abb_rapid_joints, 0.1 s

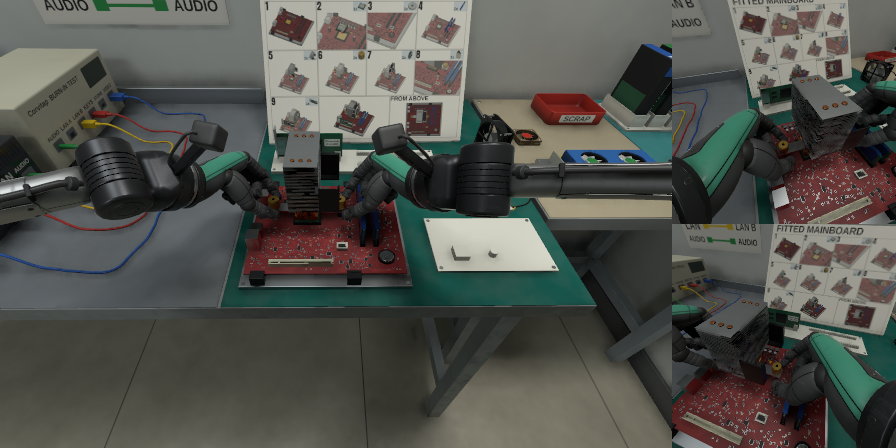R joints 115 49 -115 116 40 -33 109, 567 -30 57, 9 57 -82, 99 -1 10, 13, tips 16 29 124, 15 70 126, 6 43 74, -10 41 66, -21 39 59. L joints 97 60 -94 115 53 -35 84, 570 86 56, 7 -57 -82, -100 0 -8, 12, tips 15 -30 124, 14 -70 126, 6 -43 74, -10 -40 66, -21 -39 59. Torso joints 161. Base. Camera 192 1 402, 70 -2 -72, -2 -100 1
T_ROB_R: MoveAbsJ [114.9,49.2,-115.1,115.5,39.6,-32.5,109.4], vmax, fine, tool0;
T_ROB_R: g_MoveTo 12.9;
T_ROB_R: Set_thumb [16.2,28.7,124.3];
T_ROB_R: Set_index [15.0,70.1,126.0];
T_ROB_R: Set_middle [6.0,43.1,73.7];
T_ROB_R: Set_ring [-9.8,40.7,66.1];
T_ROB_R: Set_little [-21.1,39.0,59.2];
T_ROB_L: MoveAbsJ [96.6,60.1,-94.1,115.4,52.7,-35.2,83.6], vmax, fine, tool0;
T_ROB_L: g_MoveTo 12.0;
T_ROB_L: Set_thumb [14.6,-29.7,124.3];
T_ROB_L: Set_index [14.3,-70.0,126.2];
T_ROB_L: Set_middle [6.2,-43.4,74.3];
T_ROB_L: Set_ring [-9.6,-40.1,65.9];
T_ROB_L: Set_little [-21.4,-39.1,59.3];
Set_torso [161.2];
Set_base [0.0,0.0,0.0];

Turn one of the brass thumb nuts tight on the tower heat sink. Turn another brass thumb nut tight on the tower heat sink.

T_ROB_R: MoveAbsJ [115.0,45.7,-115.1,109.5,43.8,-30.0,106.3], vmax, fine, tool0;
T_ROB_R: g_MoveTo 8.8;
T_ROB_R: Set_thumb [15.3,29.0,124.2];
T_ROB_R: Set_index [15.0,62.8,124.8];
T_ROB_R: Set_middle [5.8,43.3,73.2];
T_ROB_R: Set_ring [-9.8,40.7,65.8];
T_ROB_R: Set_little [-21.2,39.1,58.7];
T_ROB_L: MoveAbsJ [97.1,57.4,-94.2,109.2,58.1,-33.2,77.9], vmax, fine, tool0;
T_ROB_L: g_MoveTo 9.6;
T_ROB_L: Set_thumb [15.2,-29.1,124.4];
T_ROB_L: Set_index [15.0,-64.3,125.5];
T_ROB_L: Set_middle [6.3,-43.4,73.4];
T_ROB_L: Set_ring [-9.7,-40.7,65.4];
T_ROB_L: Set_little [-21.2,-39.1,59.3];
Set_base [-0.4,-0.8,-0.1];
